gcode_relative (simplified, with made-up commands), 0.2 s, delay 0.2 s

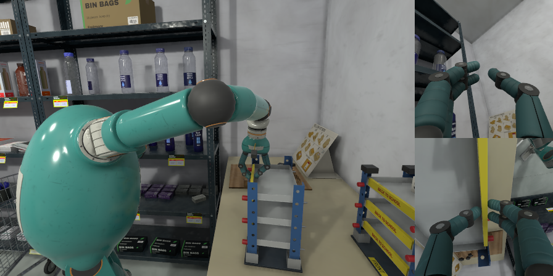R 450 -344 241, 9 19 -98, -70 71 7, 9, tips 0 -12 144, 12 13 146, -12 13 147. L 286 248 321, 50 -25 83, -5 -96 -27, 13, tips 0 15 145, 12 -15 146, -12 -15 146. Base. Camera -96 -890 539, 54 82 -21, 83 -56 -3

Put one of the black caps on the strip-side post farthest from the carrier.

T1 G91 G1 X-0.3 Y1.1 Z12.1 A0.0 B0.0 C0.0 S15.5
T1 M100 (thumb) 0.0 -2.7 1.0
T1 M100 (index) 0.0 1.6 1.0
T1 M100 (middle) 0.0 2.3 0.0
